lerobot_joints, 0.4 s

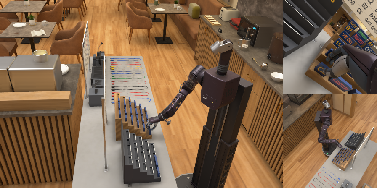R joints -32 35 -9 109 -31 -44 80, 318 -326 78, 24 -12 -96, 85 -45 27, 20, tips 13 23 104, 20 56 106, 6 55 105, -8 33 55, -18 33 50. Torso joints 905. Base. Camera 1283 876 1379, -49 -68 -54, -82 56 4
{"j1.pos": -31.8, "j2.pos": 35.0, "j3.pos": -8.7, "j4.pos": 109.2, "j5.pos": -31.0, "j6.pos": -44.1, "j7.pos": 79.8, "grip.pos": 24, "thumb_x.pos": 13.1, "thumb_y.pos": 23.5, "thumb_z.pos": 104.3, "index_x.pos": 20.3, "index_y.pos": 56.0, "index_z.pos": 105.5, "middle_x.pos": 5.6, "middle_y.pos": 55.3, "middle_z.pos": 105.5, "ring_x.pos": -8.3, "ring_y.pos": 33.4, "ring_z.pos": 55.5, "little_x.pos": -18.1, "little_y.pos": 33.3, "little_z.pos": 49.7, "t1.pos": 905.5, "forward.pos": 0.0, "left.pos": 0.0, "turn_left.pos": 0.0}

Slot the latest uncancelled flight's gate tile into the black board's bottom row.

{"j1.pos": -30.5, "j2.pos": 32.9, "j3.pos": -9.0, "j4.pos": 104.5, "j5.pos": -33.7, "j6.pos": -40.9, "j7.pos": 81.2, "grip.pos": 25, "thumb_x.pos": 13.0, "thumb_y.pos": 23.6, "thumb_z.pos": 104.3, "index_x.pos": 20.3, "index_y.pos": 56.4, "index_z.pos": 105.4, "middle_x.pos": 5.6, "middle_y.pos": 55.4, "middle_z.pos": 105.5, "ring_x.pos": -8.4, "ring_y.pos": 33.5, "ring_z.pos": 54.9, "little_x.pos": -17.9, "little_y.pos": 33.3, "little_z.pos": 49.8, "t1.pos": 906.3, "forward.pos": 0.0, "left.pos": 0.0, "turn_left.pos": 0.0}
